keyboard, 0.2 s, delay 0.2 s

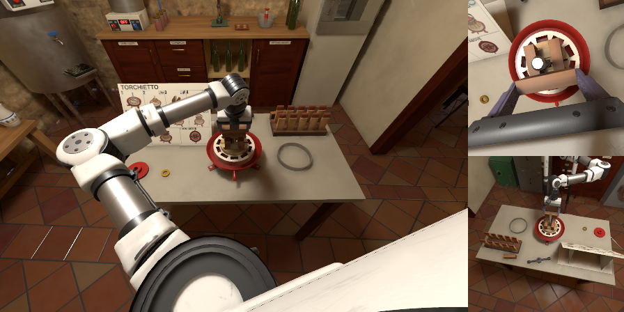R 0 476 525, -1 94 34, 100 1 1, 93. Base. Camera 696, 0 77 63, 100 0 0

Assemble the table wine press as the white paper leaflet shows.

> d1 f9 w1 x10
